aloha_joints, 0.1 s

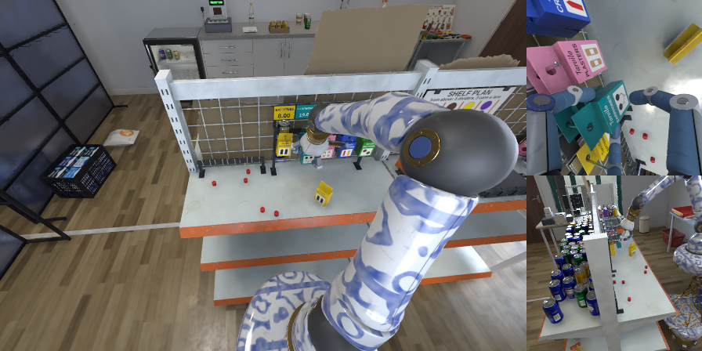R joints 49 21 49 108 -38 35 -107, 579 -96 166, 44 -14 -88, -54 75 -39, 56, tips 0 -38 139, 27 16 135, -32 20 139. Torso joints 558. Base. Camera 19 142 682, 68 -8 -73, -11 -99 0
[0.849, 0.360, 0.851, 1.888, -0.667, 0.620, -1.871, 0.39, 0.000, -0.038, 0.139, 0.027, 0.016, 0.135, -0.032, 0.020, 0.139, 0.558, 0.000, 0.000, 0.000]

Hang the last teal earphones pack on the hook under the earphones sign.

[0.830, 0.381, 0.838, 1.867, -0.683, 0.616, -1.858, 0.38, 0.000, -0.035, 0.139, 0.028, 0.016, 0.136, -0.031, 0.017, 0.139, 0.558, 0.000, 0.000, 0.000]
